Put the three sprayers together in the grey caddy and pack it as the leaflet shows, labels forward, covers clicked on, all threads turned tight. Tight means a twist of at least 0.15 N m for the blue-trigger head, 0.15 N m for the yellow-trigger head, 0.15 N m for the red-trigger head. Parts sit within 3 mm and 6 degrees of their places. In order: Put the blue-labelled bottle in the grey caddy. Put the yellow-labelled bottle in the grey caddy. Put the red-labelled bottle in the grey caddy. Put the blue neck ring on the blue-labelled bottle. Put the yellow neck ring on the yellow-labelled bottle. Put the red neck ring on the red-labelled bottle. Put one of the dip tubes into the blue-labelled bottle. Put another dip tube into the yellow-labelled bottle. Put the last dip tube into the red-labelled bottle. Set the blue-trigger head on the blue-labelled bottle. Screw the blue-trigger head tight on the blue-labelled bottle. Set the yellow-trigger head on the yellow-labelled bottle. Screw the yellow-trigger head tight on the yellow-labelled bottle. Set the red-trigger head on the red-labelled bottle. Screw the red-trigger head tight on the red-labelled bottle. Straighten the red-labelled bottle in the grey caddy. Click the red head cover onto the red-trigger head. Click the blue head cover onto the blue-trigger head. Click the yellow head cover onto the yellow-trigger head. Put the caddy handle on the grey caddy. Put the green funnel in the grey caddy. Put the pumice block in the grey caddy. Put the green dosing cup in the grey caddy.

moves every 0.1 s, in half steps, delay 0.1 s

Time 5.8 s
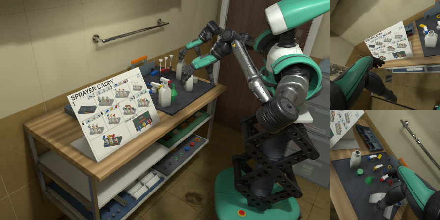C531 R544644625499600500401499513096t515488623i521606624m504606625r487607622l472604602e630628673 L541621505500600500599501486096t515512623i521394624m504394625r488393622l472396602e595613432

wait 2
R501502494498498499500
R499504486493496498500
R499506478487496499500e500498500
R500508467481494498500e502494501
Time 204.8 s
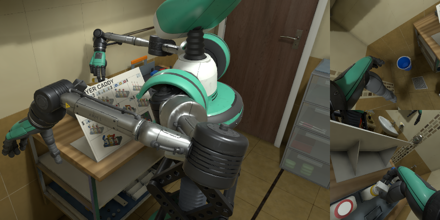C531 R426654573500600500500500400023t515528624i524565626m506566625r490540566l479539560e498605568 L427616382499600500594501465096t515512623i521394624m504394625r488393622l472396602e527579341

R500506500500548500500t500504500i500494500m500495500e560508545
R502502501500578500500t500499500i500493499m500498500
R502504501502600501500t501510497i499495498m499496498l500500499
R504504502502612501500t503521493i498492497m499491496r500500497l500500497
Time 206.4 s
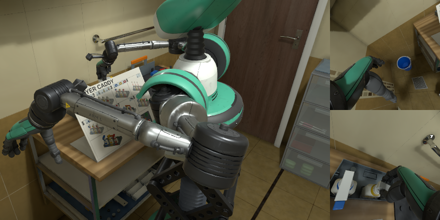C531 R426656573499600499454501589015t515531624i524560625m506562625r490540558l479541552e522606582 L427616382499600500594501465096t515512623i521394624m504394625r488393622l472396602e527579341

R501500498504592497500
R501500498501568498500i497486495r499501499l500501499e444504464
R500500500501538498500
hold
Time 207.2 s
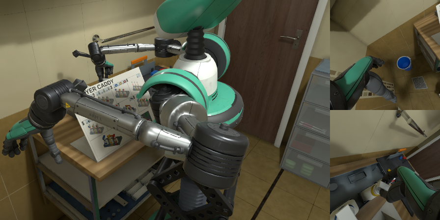C531 R426656573500600500513500599015t515531624i524560625m506562625r490543556l478542551e505608572 L427616382499600500594501466096t515512623i521394624m504394625r488393622l472396602e527578341

R500494500500484500500t500499500i500501500m500501500
R500488500500482500500i500501500r500499500
R500482500500480500500t500499500i500502500m500502500
R500470500500474500500t500498500i500502500m500502500
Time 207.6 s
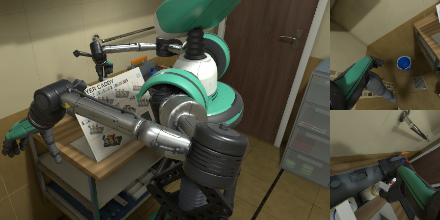C531 R426654573500600500503500600019t515529624i524562626m506564625r490542556l478542551e507608574 L427616382499600500594501466096t515512623i521394624m504394625r488393622l472396602e527578341

R500464500500468500500t500495500i500507500m500506500r500499502l500499501
R500474500498454499500t500494500i500508500m500506500r500499504l501497503
R500490500498438499500t500496500l501497504
R502500501497416501500r500499506l501499505e570490534
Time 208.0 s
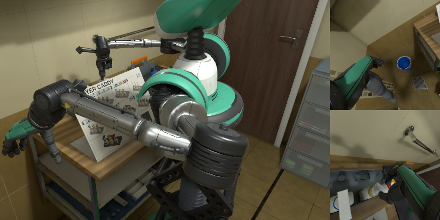C531 R425649573500600500475500597030t515524624i524569626m506569625r490541559l478540553e512605577 L427616381499600500594501466096t515512623i521394624m504394625r488393622l472396602e527578341

R502502501497396501500l500500504
R502500501497386501500r500500504l500499503
R503500499497386501500r500500502l500500502
R500498500497392501500r500500502l500500502
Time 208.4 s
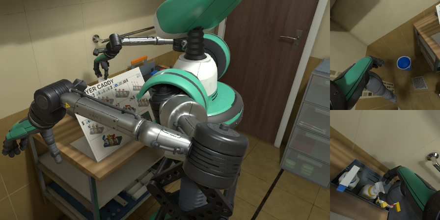C531 R426649573501600500416500554033t515523624i524571626m506570626r490540564l478539558e527604584 L427616382499600500594501465096t515512623i521394624m504394625r488393622l472396602e527579341

R500500500497400501500
R499500502496404503500e508498502
R499500502495404502500
R499498502496402500500
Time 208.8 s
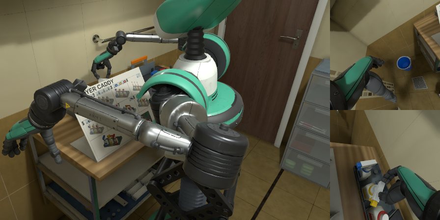C531 R426649573500600501401501485033t515523624i524571626m506570626r490540566l478539559e534604585 L427616382499600500594501466096t515512623i521394624m504394625r488393622l472396602e527579341

R500498500496396500500
R498500499497392501500
R498500499497388501500
R499498497497390501500
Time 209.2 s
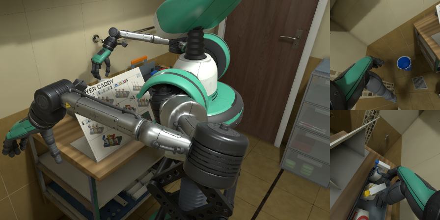C531 R426649574500600501438500421033t515523624i524571626m506570626r490540566l478539559e523606582 L427616382499600500594501466096t515512623i521394624m504394625r488393622l472396602e527579341

R499498497498404499500
R501498498499428497500
R503498499501460498500
R503498499
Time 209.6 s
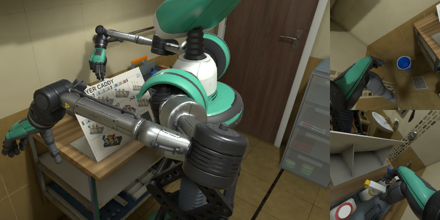C531 R425649573499600499495499400033t515523624i524571626m506570626r490540566l478539559e502605571 L427616381499600500594501466096t515512623i521394624m504394625r488393622l472396602e527579341

hold
hold
hold
R500502500i500498500m500499500
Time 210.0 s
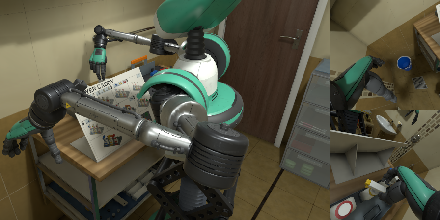C531 R426649573500600500497500400033t515523624i524571626m506570626r490540566l478539559e500604569 L427616382499600500594501466096t515512623i521394624m504394625r488393622l472396602e527579341

R500516500500490500500t500504501i500493500m500494500
R502530501500482500500t500504501
R501532498t500505500i500493500m500494500
R500524500501498498500t500506500i500493500m500494500
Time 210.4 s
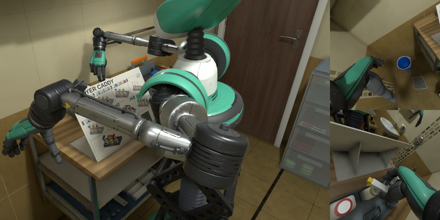C531 R426653573500600500505500400024t515526625i524564626m506565626r490540566l478539559e497605567 L427616382499600500594501466096t515512623i521394624m504394625r488393622l472396602e527579341

R500514500500522500500t500506500i500493500m500494500e525506525
R500506500500548500500t500505500i500497500m500494500
R504506502502578501500t501507498i499495498m500497498
R503506504502602501500t503518494i498491497m499492496r500500498l501500498
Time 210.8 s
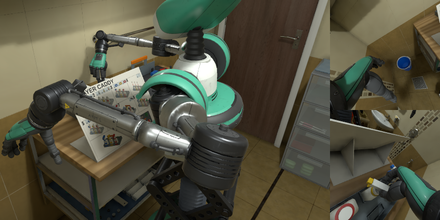C531 R425655573500600500483500402017t514529625i524560626m507561627r490540566l478539559e502607571 L427616381499600500594501466096t515512623i521394624m504394625r488393622l472396602e527579341

R503506504500616500500t504528489i497487495m499488494r500500497e622502560
R502506501500616500500t504530488i497486494m499486493l501501497
R503506499500608500500t504528488r500500497
R503506499501598503500t504528489r500500497l501500498
